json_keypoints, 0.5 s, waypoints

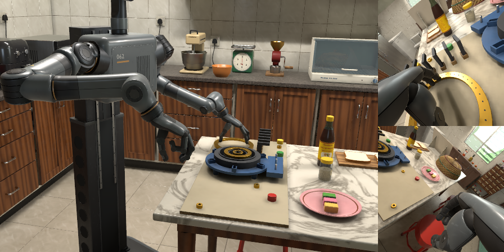R 564 -250 263, 0 0 -100, 71 70 0, 30, tips 17 23 123, 26 70 125, 6 70 124, -13 40 66. L 265 524 42, 4 -6 -100, -79 -61 0, 96, tips 17 17 119, 30 -110 121, 6 -112 122, -18 -111 119. Base. Camera 1270 -1042 681, -61 74 -29, 77 64 2
{"right": {"points": [563.8, -249.8, 383.5, 545.9, -268.0, 263.5, 581.8, -232.8, 263.4], "thumb": [16.5, 23.3, 123.2], "index": [25.6, 69.7, 124.9], "middle": [5.6, 70.3, 124.4], "ring": [-13.1, 40.4, 66.4]}, "left": {"points": [259.6, 531.5, 161.7, 218.9, 488.7, 42.2, 311.0, 559.2, 41.9], "thumb": [16.9, 17.4, 119.2], "index": [29.5, -110.2, 120.8], "middle": [5.6, -111.8, 122.2], "ring": [-18.4, -111.1, 118.8]}, "base": [0.0, 0.0, 0.000]}

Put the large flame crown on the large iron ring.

{"right": {"points": [563.9, -249.8, 383.4, 545.8, -268.1, 263.5, 582.0, -232.6, 263.3], "index": [25.6, 69.6, 124.9], "ring": [-13.3, 40.4, 66.5]}, "left": {"points": [259.5, 531.1, 140.2, 219.1, 488.6, 20.5, 311.2, 559.1, 20.5], "thumb": [16.7, 17.5, 119.1], "index": [29.3, -111.0, 121.1], "middle": [5.6, -111.6, 122.9], "ring": [-18.7, -111.0, 118.9]}}
